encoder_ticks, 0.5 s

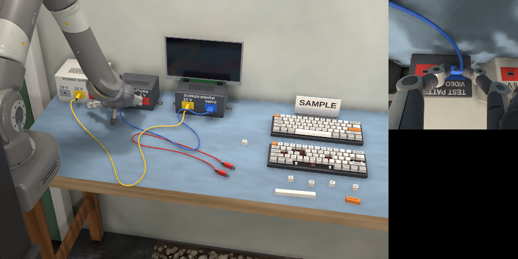R joints -7 49 -20 124 -14 -51 -51, 664 -62 865, 73 8 -68, -8 100 2, 15, tips 0 -15 175, 30 126 155, 0 23 176, -30 127 155. Torso joints 814. Camera -733 -653 1822, 79 20 -58, 24 -97 0
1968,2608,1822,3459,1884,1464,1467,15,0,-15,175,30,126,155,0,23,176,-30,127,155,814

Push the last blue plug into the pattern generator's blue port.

1968,2612,1823,3448,1881,1471,1469,0,0,0,169,30,126,155,0,-2,166,-30,127,155,814
